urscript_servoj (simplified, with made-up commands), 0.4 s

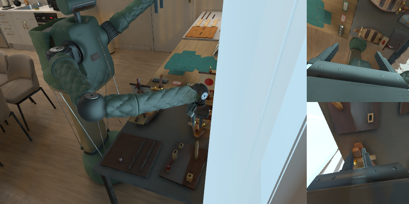R joints 89 38 -99 89 -92 81 -41, 870 -197 127, 0 -2 -100, -100 -3 0, 25. L joints 130 52 -88 119 -51 106 -98, 523 198 623, 0 0 -100, 14 -99 0, 110. Torso joints 693. Camera 1043 -1044 907, -36 73 -58, 92 39 -8
right: servoj([1.5558, 0.6686, -1.7345, 1.5469, -1.5986, 1.4073, -0.7149])
right: rq_move(197)
left: servoj([2.2700, 0.9017, -1.5323, 2.0821, -0.8932, 1.8445, -1.7185])
left: rq_move(0)
set_torso([0.693])

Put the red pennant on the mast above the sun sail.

right: servoj([1.5987, 0.6810, -1.7179, 1.5632, -1.5675, 1.4521, -0.7167])
right: rq_move(178)
left: servoj([2.2715, 0.9014, -1.5326, 2.0817, -0.8921, 1.8448, -1.7185])
